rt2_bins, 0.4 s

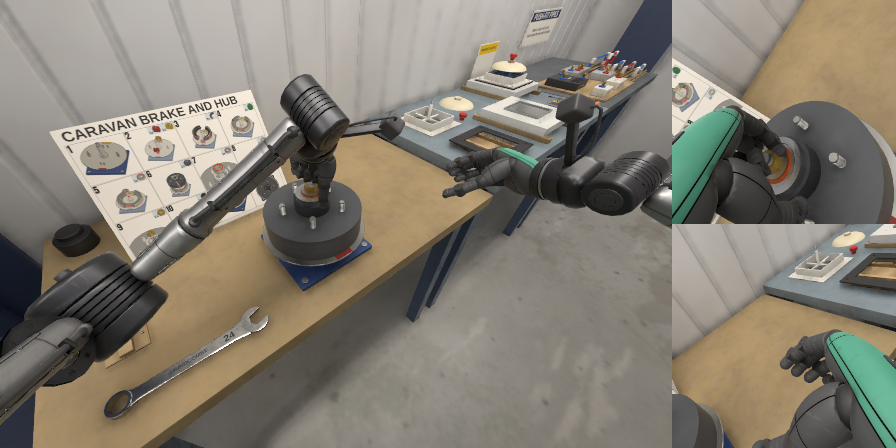R 561 -222 208, 31 75 -58, 92 -39 -1, 75, tips 15 2 125, 21 91 125, 4 92 126, -12 92 122, -28 93 108. L 559 26 179, 2 3 -100, -99 -13 -3, 28, tips 15 -19 124, 15 -80 126, 7 -44 74, -10 -40 66, -22 -39 59. Base. Head 0 36. Camera 150 -2 484, 72 0 -69, 0 -100 0

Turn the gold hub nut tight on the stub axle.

0 128 128 128 128 128 128 57 128 128 128 128 128 128 128 128 128 128 128 128 128 128 128 120 147 128 128 128 128 191 128 128 128 128 132 128 128 128 128 128 128 128 128 128 128 128 128 128 128 128
